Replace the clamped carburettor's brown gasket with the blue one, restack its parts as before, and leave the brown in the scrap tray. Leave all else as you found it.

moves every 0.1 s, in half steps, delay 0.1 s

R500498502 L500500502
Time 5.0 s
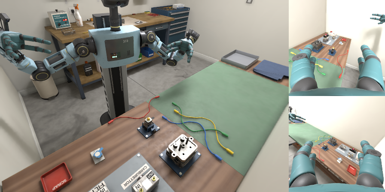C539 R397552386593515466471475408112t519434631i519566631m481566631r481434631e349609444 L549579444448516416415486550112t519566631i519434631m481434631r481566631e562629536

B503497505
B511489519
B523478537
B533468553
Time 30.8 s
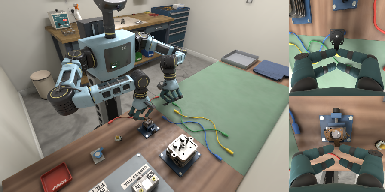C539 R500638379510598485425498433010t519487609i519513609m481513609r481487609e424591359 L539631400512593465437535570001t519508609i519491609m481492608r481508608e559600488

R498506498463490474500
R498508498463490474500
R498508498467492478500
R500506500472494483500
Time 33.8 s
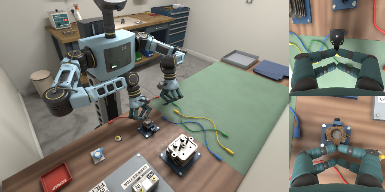C539 R500641378528589463429493430002t519491609i519509610m481508609r481492609e419593359 L539631400512593465437535570001t519508609i519491609m481492608r481508608e559600488

hold
R498496502500502500500
R499494504
R499492504505504503500
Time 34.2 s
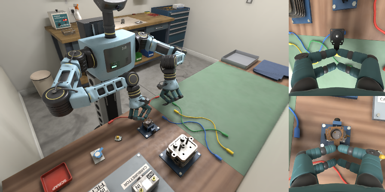C539 R500640378528589463429493430002t519491609i519509609m481508608r481492608e420593359 L539631400512593465437535570001t519508609i519491609m481492608r481508608e559600488

R497488505510502508500
R496484503519502515500
R497478505526502522500
R499474504533502524500
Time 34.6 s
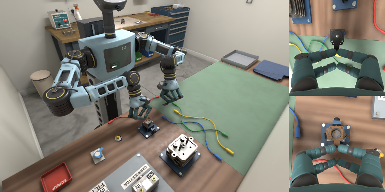C539 R500639378523592468428494430002t519491609i519509609m481508608r481492608e421592359 L539631400512593465437535570001t519508609i519491609m481492608r481508608e559600488

R499472504535502526500
R499472504535502526500
R499474504535500526500
R499476504531500525500
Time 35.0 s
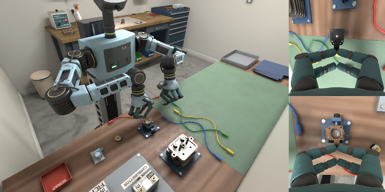C539 R499635379509599486428497430001t519492609i519509609m481508608r481492608e424590359 L539631400512593465437535570001t519508609i519491609m481492608r481508608e559600488

R499480504526500520500
hold
hold
hold
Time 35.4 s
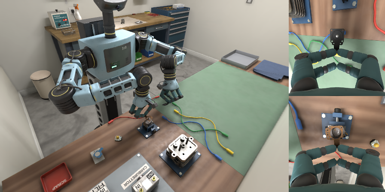C539 R499633379499600499428499430001t519492609i519509609m481508608r481492608e427590360 L539631400512593465437535570001t519508609i519491609m481492608r481508608e559600488

hold
hold
R496484501502504500500
R491472496502510502500
R465468476506520501500
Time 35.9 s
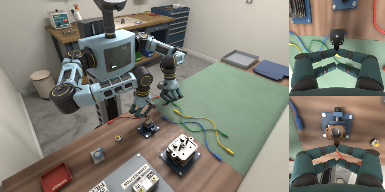C539 R499631379499600500427499431001t519492609i519509609m481508608r481492608e427589360 L539631400512593465437535570001t519508609i519491609m481492608r481508608e559600488

R436474451508528500500
R406486430510534500500
R389496417510538500500
R381502410510538500500
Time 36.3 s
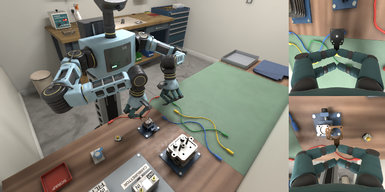C539 R487628370499600505417502444001t519492609i519509609m481508608r481492608e413589359 L539631400512593465437535570001t519508609i519491609m481492608r481508608e559600488

R379504409511538502500
R377506409511538504500
R377506409509538504500
R377506409509538504500
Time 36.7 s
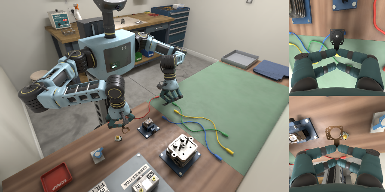C539 R471629358500599511408505460001t519492609i519509609m481508608r481492608e394588362 L539631400512593465437535570001t519508609i519491609m481492608r481508608e559600488

R377506409509538504500
R377506409511538506500
R379506407511538506500
R379506409509538506500
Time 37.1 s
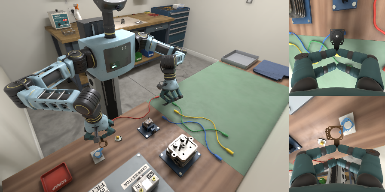C539 R452630343501599517402505480001t519492609i519509609m481508608r481492608e382587367 L539631400512593465437535570001t519508609i519491609m481492608r481508608e559600488

R379508409510538508500
R382512412510538508500
R391520419510538508500
R413536435510534508500
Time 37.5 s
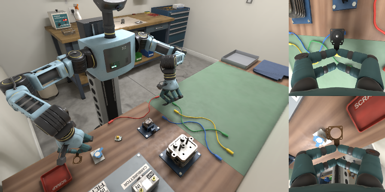C539 R432632327502597523400502503001t519492609i519509609m481508608r481492608e378586369 L539631400512593465437535570001t519508609i519491609m481492608r481508608e559600488

R439552455508530509500
R465556476505524507500
R484552491503518506500
R496534499
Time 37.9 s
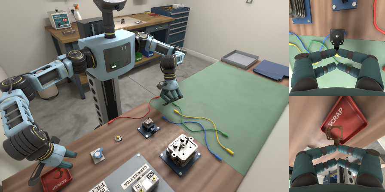C539 R424639321503596527401498517001t519492609i519509609m481508608r481492608e378588369 L539631400512593465437535570001t519508609i519491609m481492608r481508608e559600488

hold
R500506502
hold
hold
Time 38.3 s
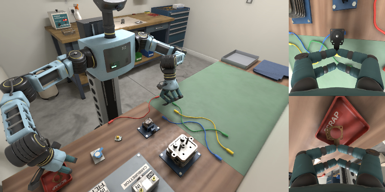C539 R424642321502596527402497520001t519492609i519509609m481508608r481492608e379588369 L539631400512593465437535570001t519508609i519491609m481492608r481508608e559600488

hold
hold
hold
R501498504
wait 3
R493498503500498498500
R484500503499496496500
R480508502
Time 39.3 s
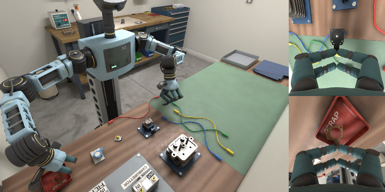C539 R423642321503596527402498519001t519492609i519509609m481508608r481492608e378588369 L539631400512593465437535570001t519508609i519491609m481492608r481508608e559600488

R478516502499496496500
R486522503499496496500
R492522501
R496518503
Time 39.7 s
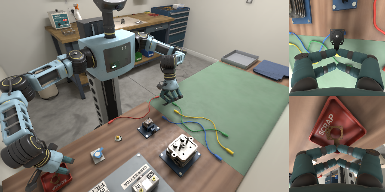C539 R421646321504596527401500517001t519492609i519509609m481508608r481492608e376588370 L539631400512593465437535570001t519508609i519491609m481492608r481508608e559600488

R498514502
Rt500499500i500500499m500501501r500499501
Rt500497500i500502500m500504501r500496501
Rt500496500i500504500m500505500r500495500
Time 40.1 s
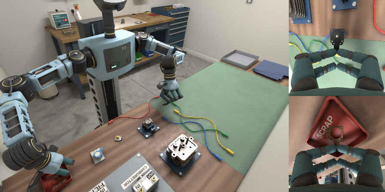C539 R420647321505596527401500517004t519490609i519510609m481510609r481490609e376588370 L539631400512593465437535570001t519508609i519491609m481492608r481508608e559600488

Rt500496500m500504500r500496500
hold
hold
Rr500499500
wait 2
R501486504
R501468504498502500500
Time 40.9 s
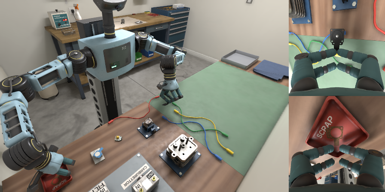C539 R420647321505596527401500517010t519487609i519513609m481513609r481487609e376588370 L539631400512593465437535570001t519508609i519491609m481492608r481508608e559600488

R510440510494508503500
R526420520489516506500
R558428538485520509500
R588450557481522510500
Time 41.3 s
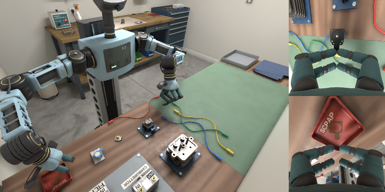C539 R423639322504597523402499522010t519487609i519513609m481513609r481487609e375586371 L539631400512593465437535570001t519508609i519491609m481492608r481508608e559600488

R611476569481524508500
R622492575483524505500
R625502578483524505500e536506477 Le500502498
R623508579483522505500
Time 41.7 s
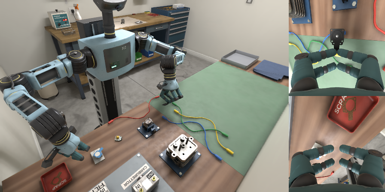C539 R439635332502599513406497534010t519487609i519513609m481513609r481487609e377587369 L539631400512593465437535570001t519508609i519491609m481492608r481508608e559600488

R613522572482522503500
R595538562482522503500
R565546543486518501500
R535546526492512500500
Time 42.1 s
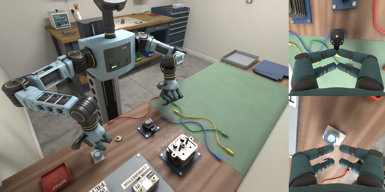C539 R456639342500600503411498545010t519487609i519513609m481513609r481487609e385589365 L539631400512593465437535570001t519508609i519491609m481492608r481508608e559600488

R512532512
hold
hold
hold
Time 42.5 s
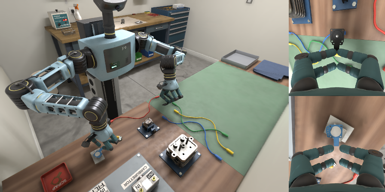C539 R459644344500600500413500548010t519487609i519513609m481513609r481487609e385589365 L539631400512593465437535570001t519508609i519491609m481492608r481508608e559600488

hold
hold
R500498502
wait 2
R500500502
R500504502
R502508502498502500500
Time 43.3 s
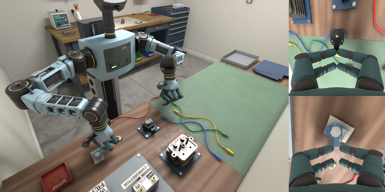C539 R459644343500600500413500548010t519487609i519513609m481513609r481487609e385590365 L539631400512593465437535570001t519508609i519491609m481492608r481508608e559600488

R502508502
hold
R500502502
hold
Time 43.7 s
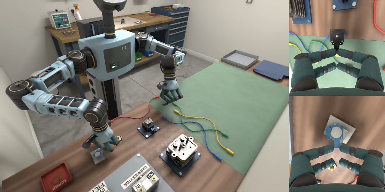C539 R459646343500600500413500549010t519487609i519513609m481513609r481487609e386590365 L539631400512593465437535570001t519508609i519491609m481492608r481508608e559600488

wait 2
Rt500505500i500495500m500495500r500505500
R498498502
Rt500505500i500495500m500495500r500505500
Rt500505500i500495500m500495500r500505500
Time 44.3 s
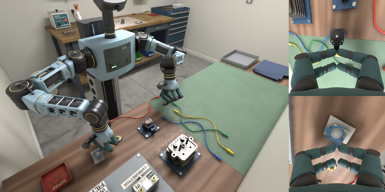C539 R459646343500600500413500549002t519491609i519509609m481508609r481491609e385590365 L539631400512593465437535570001t519508609i519491609m481492608r481508608e559600488

Rt500501500i500499500m500498500r500503500
Ri500499499m500500499r500499500
Rt500500498m500501499r500499499
hold
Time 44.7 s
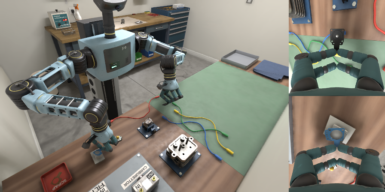C539 R459646343500600500413500549002t519491609i519509610m481507609r481492609e385590365 L539631400512593465437535570001t519508609i519491609m481492608r481508608e559600488

hold
hold
R500492502
R500486502
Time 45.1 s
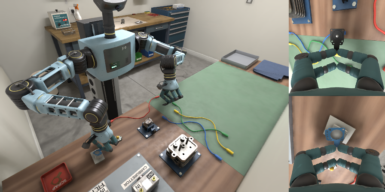C539 R459645343500600500413500549002t519491609i519509610m481508608r481492608e385590365 L539631400512593465437535570001t519508609i519491609m481492608r481508608e559600488

R500480502
R500478502
R501482504
hold
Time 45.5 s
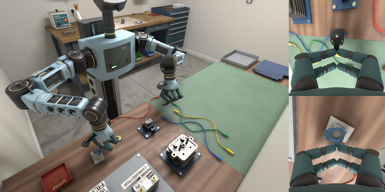C539 R459643343500600500413500549002t519491609i519509610m481508608r481492608e385589365 L539631400512593465437535570001t519508609i519491609m481492608r481508608e559600488

hold
hold
hold
R498482502502492502500
R500466502503484504500
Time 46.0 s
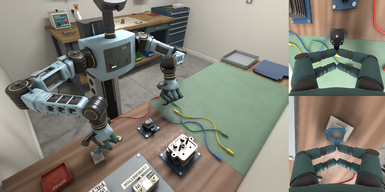C539 R459642343500600500413500549002t519491609i519509610m481508608r481492608e386589365 L539631400512593465437535570001t519508609i519491609m481492608r481508608e559600488

R505446505505472507500
R510432510508462509500
R520430519510454510500
R528434527512452510500
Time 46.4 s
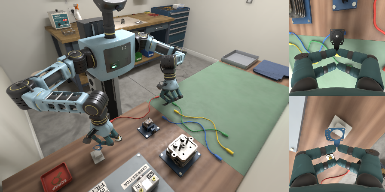C539 R460633344496600503406495533002t519491609i519509610m481508608r481492608e389588363 L539631400512593465437535570001t519508609i519491609m481492608r481508608e559600488

R540448537512450510500
R550462548514450510500e569492479
R560476558514450508500e576492480
R569486564516450507500e582488483
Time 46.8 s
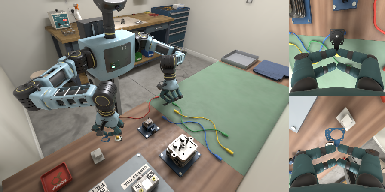C539 R467626351489599508401489506002t519491609i519509610m481508608r481492608e399587360 L539631400512593465437535570001t519508609i519491609m481492608r481508608e559600488

R574494570516450507500e585482486 Le500500500
R577498573518450507500e590472491 Le500498500
R577500575517450505500e587466496
R577498575519452505500e590462501
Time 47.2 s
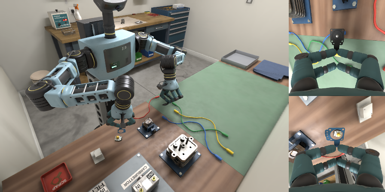C539 R478626361482598513404485478002t519491609i519509610m481508608r481492608e413584359 L539631400512593465437535570001t519508609i519491609m481492608r481508608e559600488

R577498573519452503500e593464507
R575498573521452502500e598472512
R577498573521452502500e597474518
R574500572522454500500e598482522
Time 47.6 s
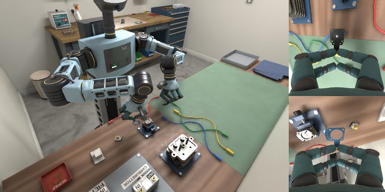C539 R490625373476595518413487452002t519491609i519509610m481508608r481492608e427578360 L539631400512593465437535570001t519508609i519491609m481492608r481508608e559600488

R560508558520460500500
R543514543516468499500
R523512524510478498500
R508508513
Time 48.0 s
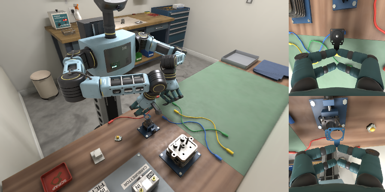C539 R498627380471593522424492435002t519491609i519509610m481508608r481492608e438578363 L539631400512593465437535570001t519508609i519491609m481492608r481508608e559600488

hold
hold
hold
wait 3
R498500500
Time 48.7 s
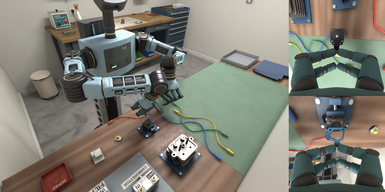C539 R499628381471593522426493433002t519491609i519509610m481508608r481492608e438578363 L539631400512593465437535570001t519508609i519491609m481492608r481508608e559600488

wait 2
R498506500
R498512500
R498520500
R498520502
R498516502
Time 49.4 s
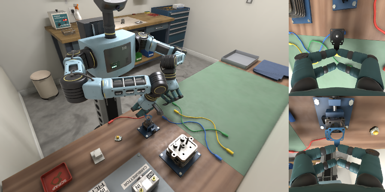C539 R499630380471593522426493433002t519491609i519509610m481508608r481492608e438579363 L539631400512593465437535570001t519508609i519491609m481492608r481508608e559600488

hold
hold
hold
hold
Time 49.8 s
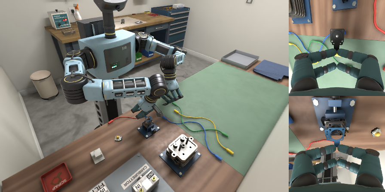C539 R499631381471593522426493433002t519491609i519509610m481508608r481492608e438580363 L539631400512593465437535570001t519508609i519491609m481492608r481508608e559600488

R500502502
R500504502500502500500
R500506502
hold
R498504500
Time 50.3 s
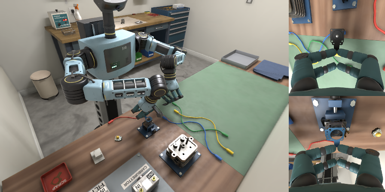C539 R499632381472593522425493434002t519491609i519509610m481508608r481492608e438580363 L539631400512593465437535570001t519508609i519491609m481492608r481508608e559600488

R498504500
hold
R498502502
hold
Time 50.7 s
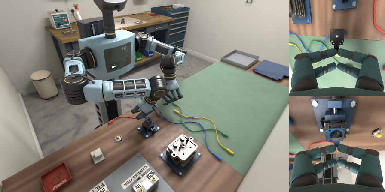C539 R499633380472593522425493434002t519491609i519509610m481508608r481492608e438581363 L539631400512593465437535570001t519508609i519491609m481492608r481508608e559600488

hold
hold
R498496502
R498494502
